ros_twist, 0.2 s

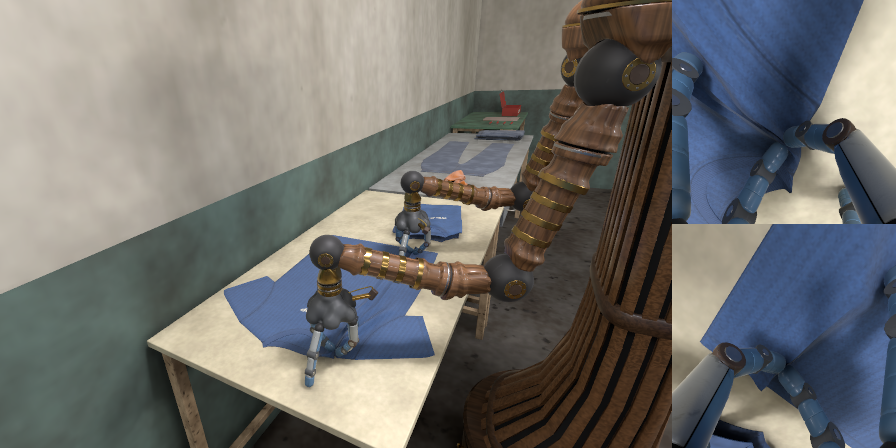R 552 -139 818, 0 -7 -100, 100 -7 0, 0, tips 0 -11 173, 131 0 169, 0 5 170, -147 0 156. L 592 456 816, 0 0 -100, -100 7 0, 1, tips 0 13 175, 117 0 177, 0 -7 171, -117 0 177. Base. Camera 218 1127 1492, 42 -82 -39, -90 -44 -6

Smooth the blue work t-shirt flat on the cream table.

right_twist: {linear: {x: 0.000, y: 0.000, z: 0.000}, angular: {x: 0.00, y: 0.00, z: 0.00}}
right_gripper: {position: 0.002}
right_thumb: {thumb_x: 0.000, thumb_y: -0.023, thumb_z: 0.014}
right_index: {index_x: 0.050, index_y: 0.000, index_z: -0.032}
right_middle: {middle_x: 0.000, middle_y: 0.041, middle_z: 0.020}
right_ring: {ring_x: -0.012, ring_y: 0.000, ring_z: -0.012}
left_twist: {linear: {x: 0.000, y: 0.000, z: 0.000}, angular: {x: 0.00, y: 0.00, z: 0.00}}
left_gripper: {position: 0.004}
left_thumb: {thumb_x: 0.000, thumb_y: 0.023, thumb_z: 0.010}
left_index: {index_x: 0.073, index_y: 0.000, index_z: -0.039}
left_middle: {middle_x: 0.000, middle_y: -0.033, middle_z: 0.019}
left_ring: {ring_x: -0.073, ring_y: 0.000, ring_z: -0.040}
cmd_vel: {linear: {x: 0.000, y: 0.000}, angular: {z: 0.00}}
